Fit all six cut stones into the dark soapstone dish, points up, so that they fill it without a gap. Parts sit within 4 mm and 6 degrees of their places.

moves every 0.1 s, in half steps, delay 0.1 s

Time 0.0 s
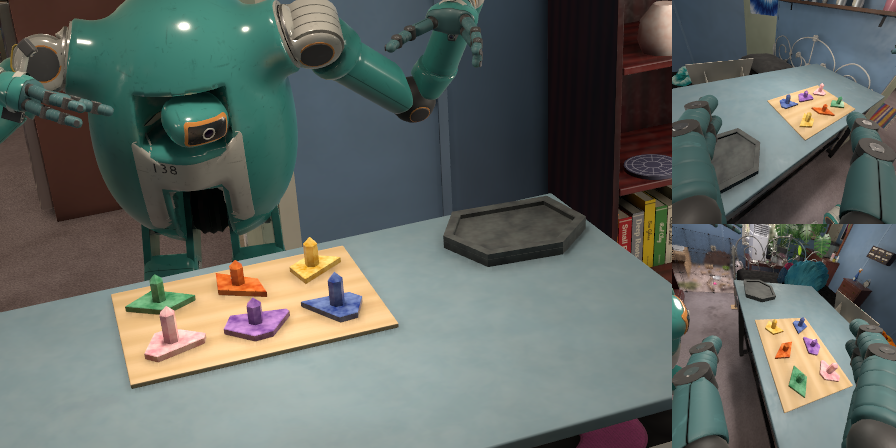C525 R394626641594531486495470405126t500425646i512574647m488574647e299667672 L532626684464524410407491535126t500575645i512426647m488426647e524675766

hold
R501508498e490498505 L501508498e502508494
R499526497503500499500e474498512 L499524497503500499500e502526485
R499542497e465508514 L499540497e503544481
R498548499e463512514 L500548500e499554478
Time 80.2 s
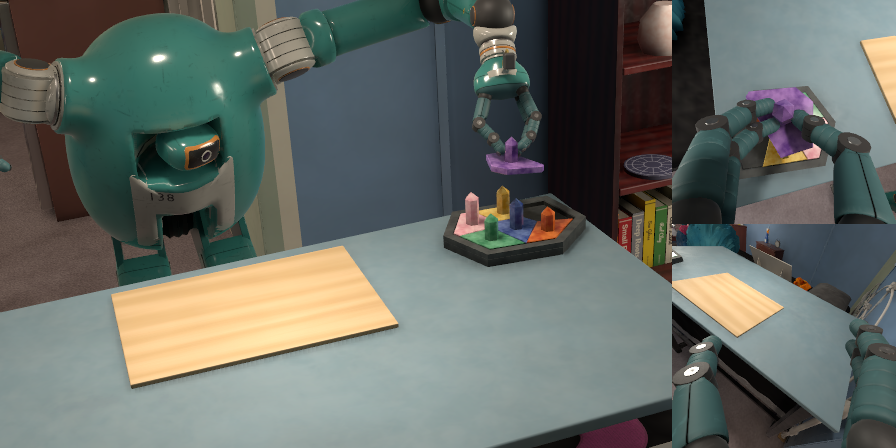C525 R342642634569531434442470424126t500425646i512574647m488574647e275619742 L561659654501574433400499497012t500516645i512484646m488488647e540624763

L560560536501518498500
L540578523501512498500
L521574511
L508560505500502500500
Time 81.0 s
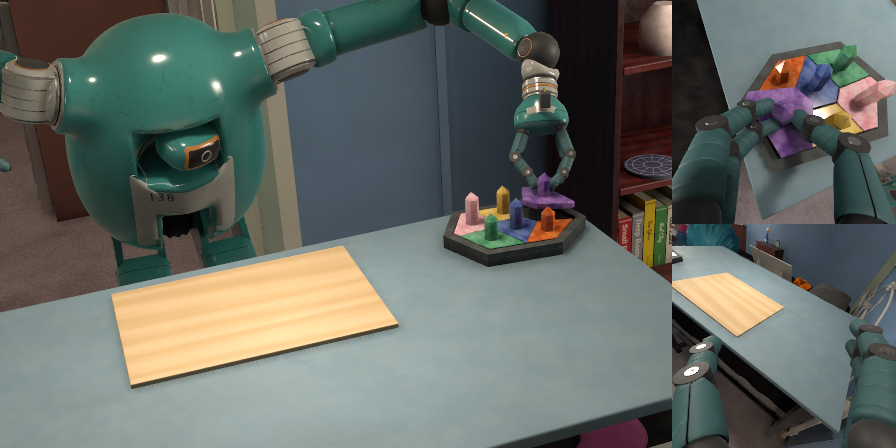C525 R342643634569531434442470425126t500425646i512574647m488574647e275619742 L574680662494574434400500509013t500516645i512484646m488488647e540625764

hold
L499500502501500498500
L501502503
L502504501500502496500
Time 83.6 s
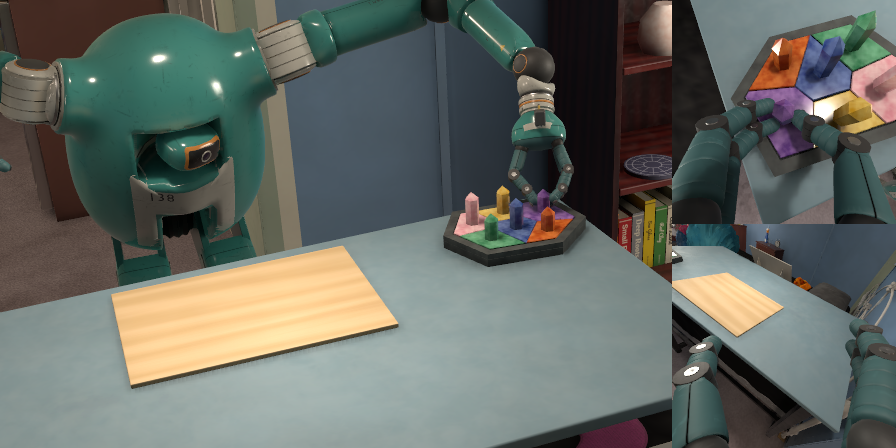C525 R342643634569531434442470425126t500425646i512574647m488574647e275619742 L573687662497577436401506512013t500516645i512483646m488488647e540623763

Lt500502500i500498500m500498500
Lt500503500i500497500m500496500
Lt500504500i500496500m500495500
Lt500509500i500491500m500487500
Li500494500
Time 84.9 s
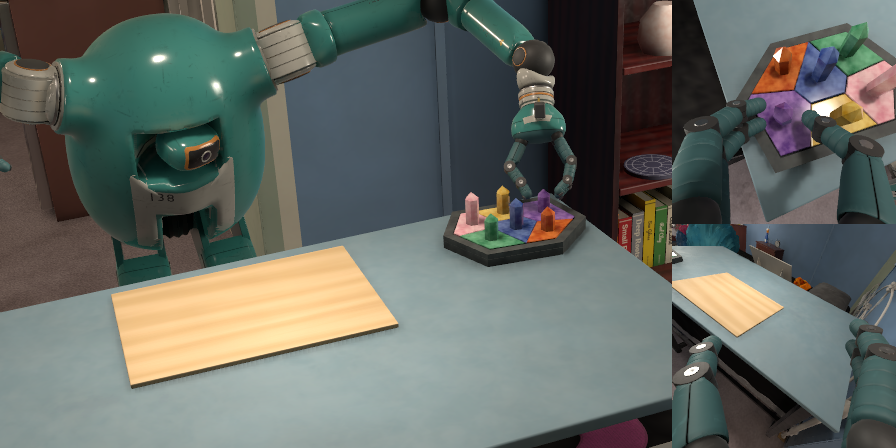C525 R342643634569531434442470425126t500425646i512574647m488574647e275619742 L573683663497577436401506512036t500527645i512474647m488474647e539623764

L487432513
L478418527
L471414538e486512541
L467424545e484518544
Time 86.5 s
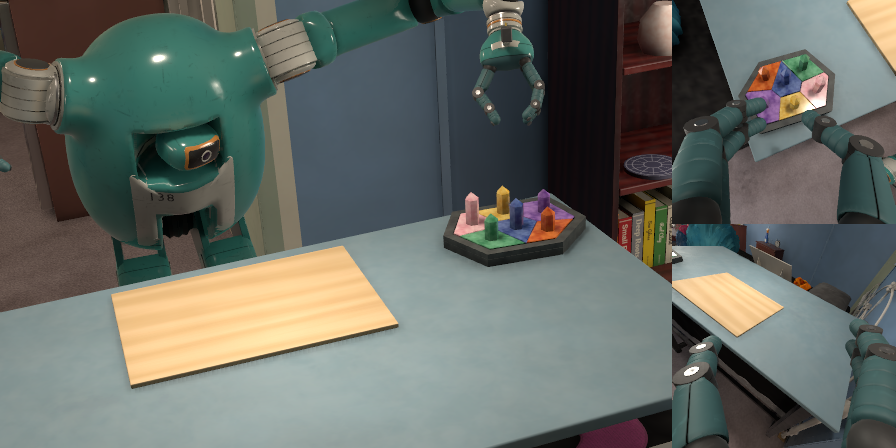C525 R342643634569531434442470425126t500425646i512574647m488574647e275619742 L562654676498577436401507511036t500527645i512474647m488474647e534627779

hold
hold
hold
hold
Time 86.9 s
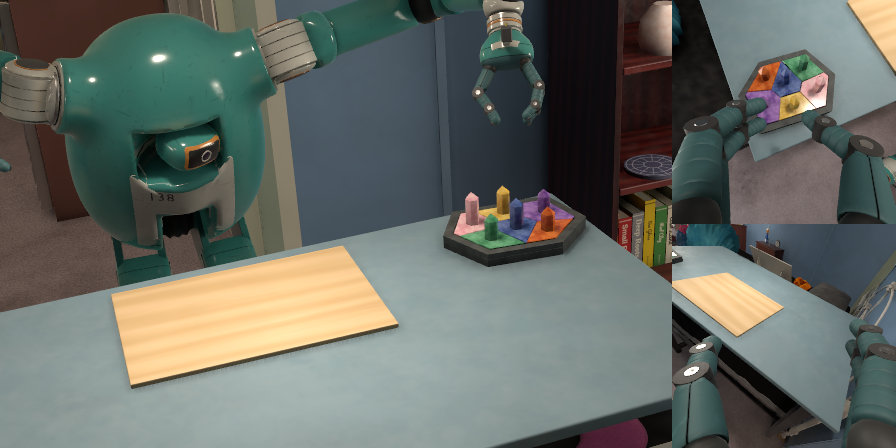C525 R342643634569531434442470425126t500425646i512574647m488574647e275619742 L562654676498577436401507511036t500527645i512474647m488474647e534627779

done
